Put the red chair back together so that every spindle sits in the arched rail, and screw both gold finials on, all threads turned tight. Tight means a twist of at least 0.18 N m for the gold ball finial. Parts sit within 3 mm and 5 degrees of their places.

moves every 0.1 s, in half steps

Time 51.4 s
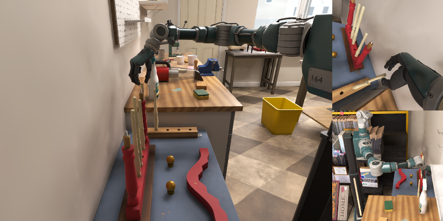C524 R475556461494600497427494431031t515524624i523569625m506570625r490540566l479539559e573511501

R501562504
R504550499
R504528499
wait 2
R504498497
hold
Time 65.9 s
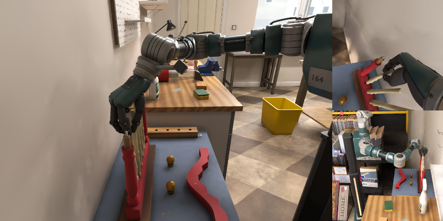C524 R479559364494600497427494432004t515537624i524554625m507557625r490543556l478542550e533519458

hold
hold
R502508498
R499518496
hold
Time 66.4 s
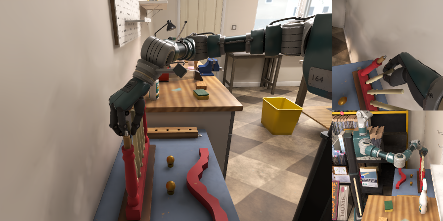C524 R478561363494600497427494432004t515537624i524554625m507557625r490543556l478542550e533520457

R502504498
hold
hold
hold
R504504499
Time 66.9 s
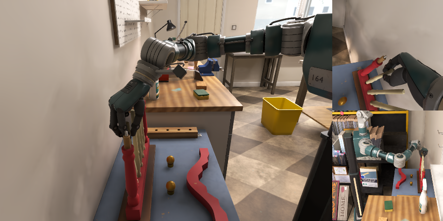C524 R478562363494600497427494432004t515537624i524554625m507557625r490543556l478542550e533521457

R506510499
R506514499t499508498i499497499e500500500
R504516499
R502516498
R504518497
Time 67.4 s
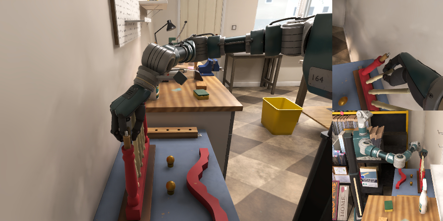C524 R479566363494600497427494432004t515537624i523554625m507557625r490543556l478542550e533521458

R504510497
Rm499494497
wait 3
Rt500504499i500498500m500497499
R502502500502502500500t501500500i500501500m501500500
Rt500499500m500501500
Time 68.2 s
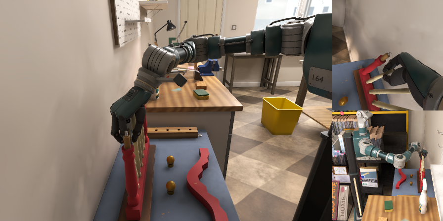C524 R479567363494600498426494432006t515536624i524555625m506557625r490543556l478542550e533522457

R504500497t500498500i500502500m500502500
R504496497t500498500i500502500m500502500
R504488497500498500500t500498500i500503500m500503500
R502474500t500492500i500510500m500508500r500500503l501499503
R502460500t500487500i500515500m500513500r500499504l500499503
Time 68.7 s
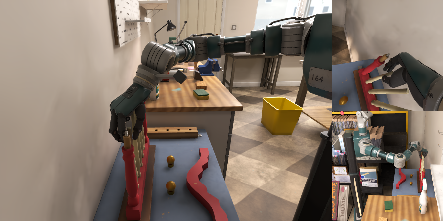C524 R479565363495600498427495432015t515531624i524560625m506562625r490542557l478542551e533521457

R504434497t500483500i500518500m500516500r500498507l501498506
R510416496t500482500i500518500m500517500l500499503
R538424500i500513500m500512500r499500503
R574452506m500507500r500500502l500500502e511474529
R599480510500502498500r500500502
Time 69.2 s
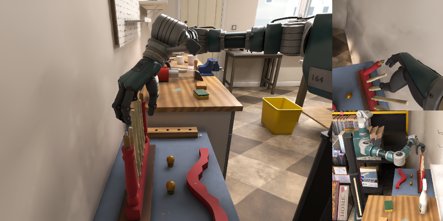C524 R488548364494600498427494432060t515509624i524584625m506584625r490541564l478540557e533514460

R607502511500504498500r500500502
R603526510502504498500l500500501
R595548509502502498500
R581572509501502496500l501500501
R566586510501504496500e515536518
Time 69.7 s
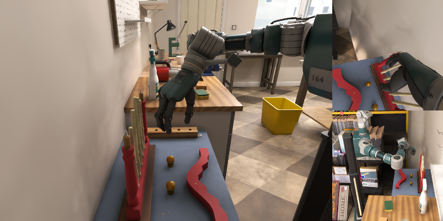C524 R512559368496600498425496434061t515509624i524584625m506585625r490541566l479540559e538518467

R554596508e514540512
R550598506502502498500l500499501e514542510
R550600508504502497500
R550598508502502498500
R546600509502502498500
